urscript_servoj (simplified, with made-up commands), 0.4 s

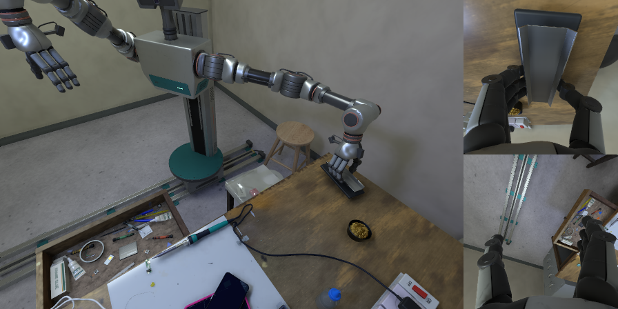R joints 130 -16 -114 28 138 -109 -47, 629 15 1156, 0 0 -100, 0 100 0, 126, tips 0 -75 145, 23 74 147, 0 74 147, -23 74 147. L joints 112 105 -99 46 -99 81 77, 252 938 818, 18 18 -97, -72 69 -1, 40, tips 0 32 144, 23 -23 146, 0 -26 147, -23 -29 146. Torso joints 527. Base. Camera 934 787 1437, -65 -32 -69, -46 89 1
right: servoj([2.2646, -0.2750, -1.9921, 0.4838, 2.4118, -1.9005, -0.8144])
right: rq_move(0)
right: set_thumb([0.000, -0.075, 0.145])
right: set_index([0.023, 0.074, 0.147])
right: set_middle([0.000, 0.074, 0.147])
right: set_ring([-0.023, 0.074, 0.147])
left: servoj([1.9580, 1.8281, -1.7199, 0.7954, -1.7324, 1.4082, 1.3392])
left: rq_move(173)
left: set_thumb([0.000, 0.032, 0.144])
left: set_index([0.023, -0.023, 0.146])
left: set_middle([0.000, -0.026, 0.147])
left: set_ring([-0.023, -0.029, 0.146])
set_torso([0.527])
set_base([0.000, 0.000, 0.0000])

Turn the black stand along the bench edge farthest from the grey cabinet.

right: servoj([2.2672, -0.2706, -1.9940, 0.4938, 2.4151, -1.8967, -0.8117])
left: servoj([1.9154, 1.8204, -1.6854, 0.7155, -1.7759, 1.3855, 1.5133])
left: rq_move(204)
left: set_thumb([0.000, 0.022, 0.142])
left: set_index([0.023, -0.018, 0.145])
left: set_middle([0.000, -0.018, 0.145])
left: set_ring([-0.023, -0.024, 0.146])
set_base([0.000, 0.000, -0.0002])
